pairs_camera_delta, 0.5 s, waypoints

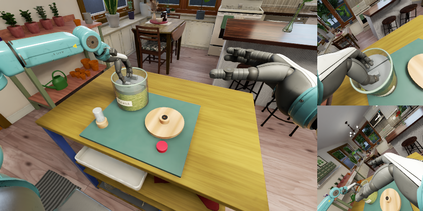R 133 -86 279, -83 -32 45, 55 -54 64, 96, tips 15 -12 123, 21 106 124, 4 106 125. L -148 -130 643, 20 78 59, -33 62 -71, 36, tips 15 -21 125, 21 -72 125, 4 -73 125. Camera 531, 0 -74 -68

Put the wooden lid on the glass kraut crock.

R: position x=+0 y=+0 z=+0 | L: position x=+77 y=+14 z=-63 rotation rx=+0.6 ry=-8.6 rz=-17.6 grip=+30 thumb thumb_x=+0 thumb_y=+15 thumb_z=+0 index index_x=+0 index_y=-15 index_z=+0 middle middle_x=+0 middle_y=-14 middle_z=+0
